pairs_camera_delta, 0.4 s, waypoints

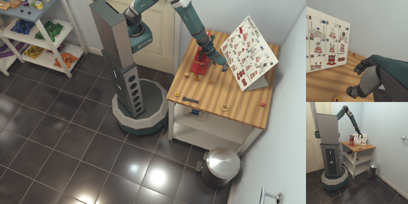R 413 -223 1468, 19 36 91, 73 57 -37, 48, tips 15 15 124, 23 78 126, 6 79 125. Base. Camera 2125, -6 -51 -86

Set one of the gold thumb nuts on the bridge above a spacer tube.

position x=-2 y=+62 z=+112 rotation rx=-0.4 ry=+0.0 rz=-0.2 grip=-2 thumb thumb_x=+0 thumb_y=+2 thumb_z=+0 index index_x=+0 index_y=-1 index_z=+0 middle middle_x=+0 middle_y=-2 middle_z=+0 | base forward=+0 left=+0 turn_left=+0.0
